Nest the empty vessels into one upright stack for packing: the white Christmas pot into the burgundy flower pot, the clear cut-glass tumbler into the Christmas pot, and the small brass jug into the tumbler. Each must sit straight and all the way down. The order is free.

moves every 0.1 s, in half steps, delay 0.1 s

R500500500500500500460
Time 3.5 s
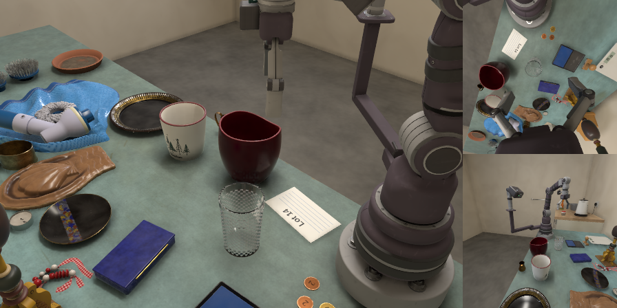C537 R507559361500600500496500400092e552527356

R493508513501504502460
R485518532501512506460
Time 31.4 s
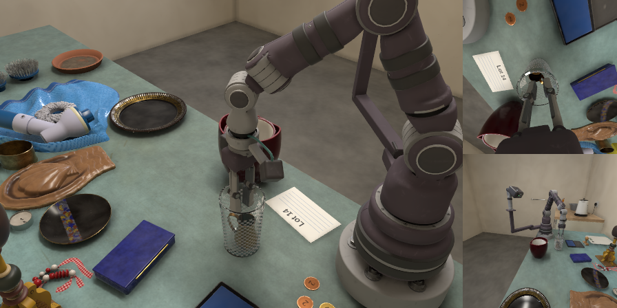C537 R499608368499600501424500435013e537532361

R502484508518500513540
R501492506514500511540
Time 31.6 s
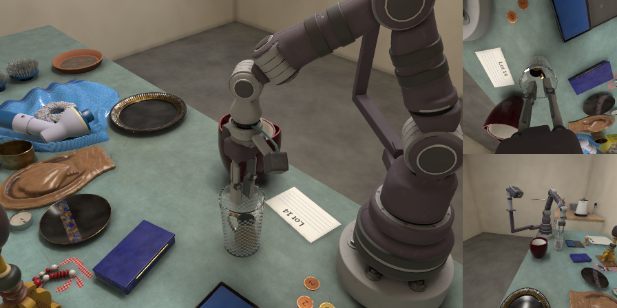C537 R499605369496600504424500435013e540530360

R500498504508500507540
R501500502504500503540
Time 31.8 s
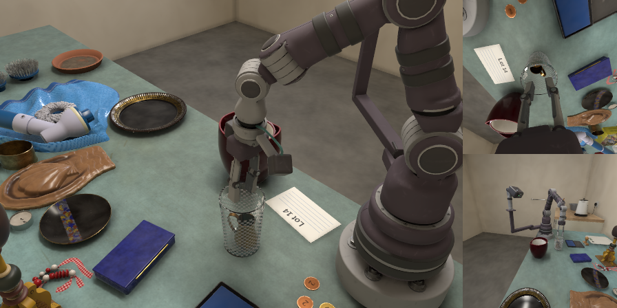C537 R499604369492599509424500435026e541530359

R500500500501500502540
R500500500500500500540
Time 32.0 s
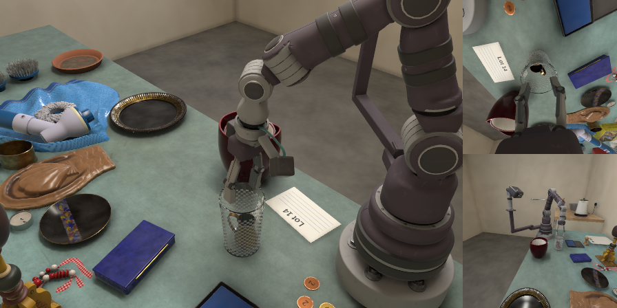C537 R499604370491599510424500435043e542529359

R500500500500500500535
hold
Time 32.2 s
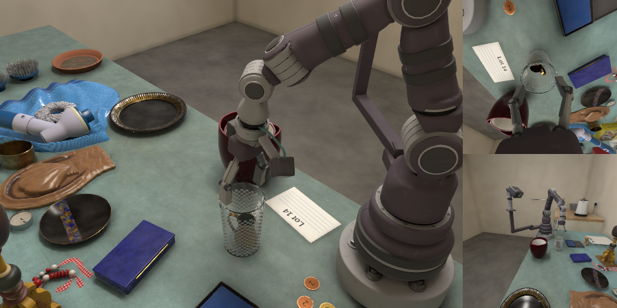C537 R499604370491599510424500435061e542529358

hold
hold
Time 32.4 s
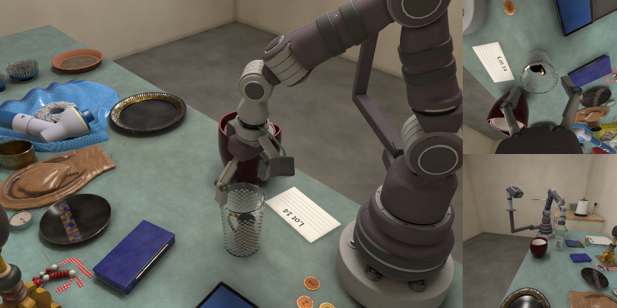C537 R499604370491599510424500435078e542529358

hold
hold
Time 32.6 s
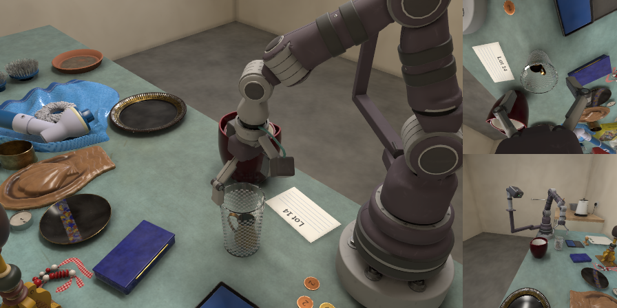C537 R499604370491599510424500435087e542529358

R499516503
R497534504
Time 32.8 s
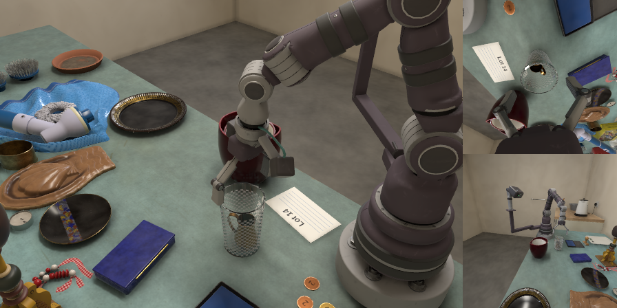C537 R499604370491599510424500435087e542529358

R497542504
R497538504
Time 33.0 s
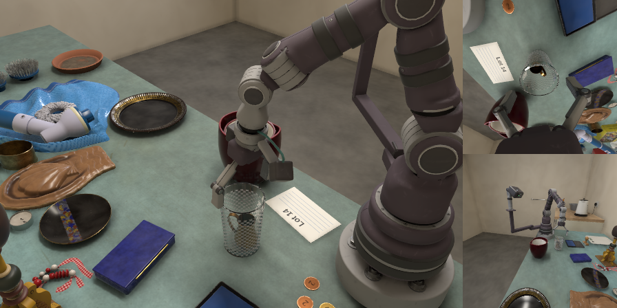C537 R499608370491599510424500435087e539530359

R499526503
hold
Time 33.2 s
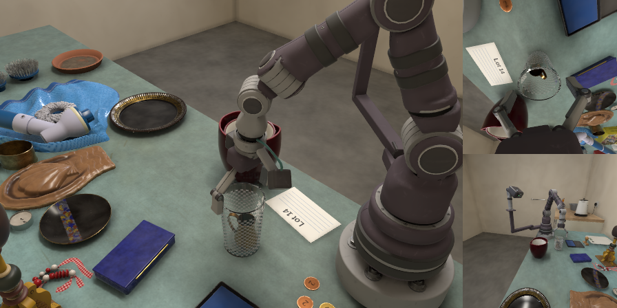C537 R498610370491599510424500435087e538531360

R500506500
hold
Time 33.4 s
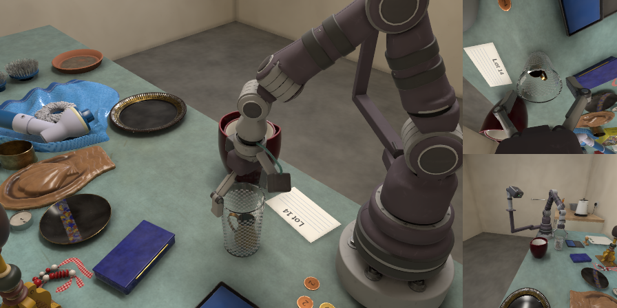C537 R498611370491599510424500435087e537531360

hold
R500502500500500500477
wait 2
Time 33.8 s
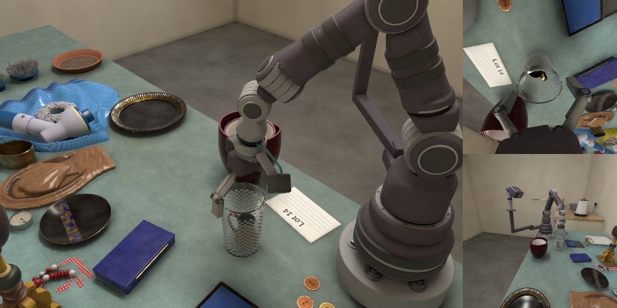C537 R498611370491599510424500435087e537532360

hold
hold
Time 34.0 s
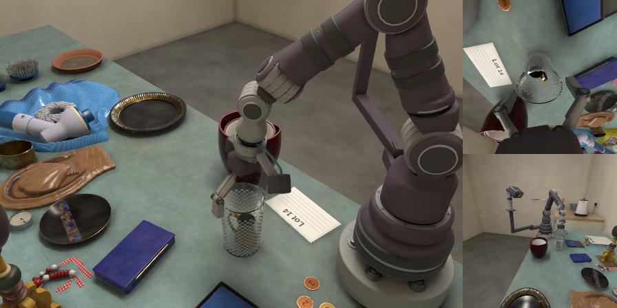C537 R499611370491599510424500435084e537532360

hold
hold
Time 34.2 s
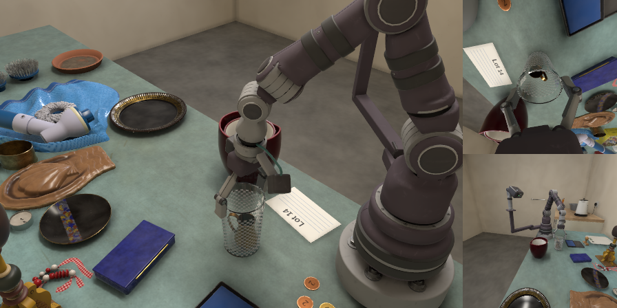C537 R499611370491599510424500435072e537532360

hold
hold
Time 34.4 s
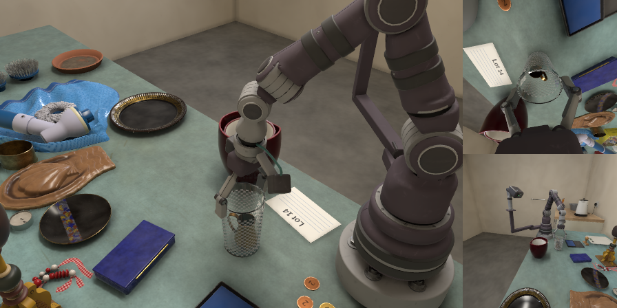C537 R499611370491599510424500435072e537532360

hold
R501476502
R501450506
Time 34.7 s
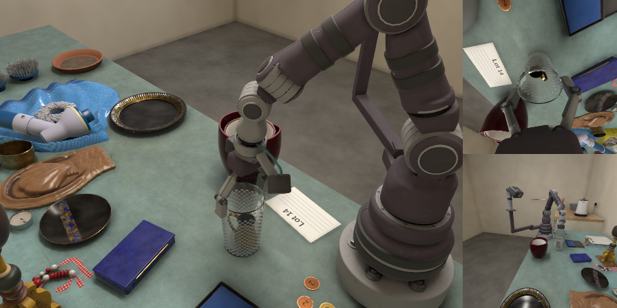C537 R499611370491599510424500435072e537531360

R504416525
R504396545500498500500
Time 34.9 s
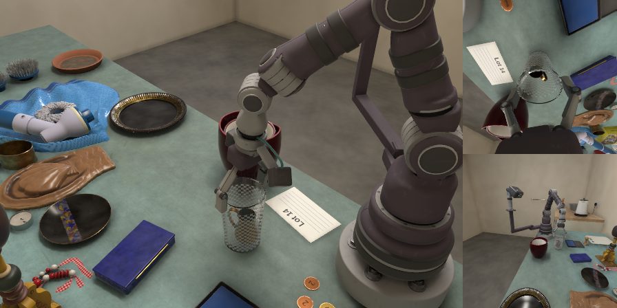C537 R499607371491599510424500435072e539531359

R507384564
R510384578
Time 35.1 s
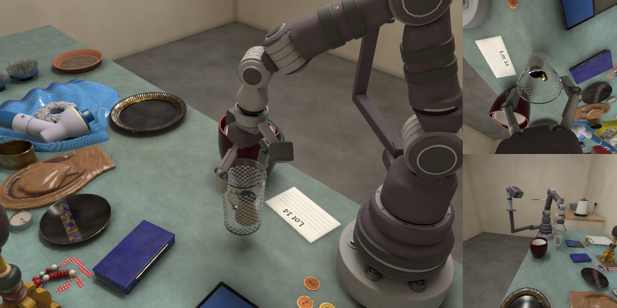C537 R499599375491599510424500435072e543529359

R512388588
R512396595
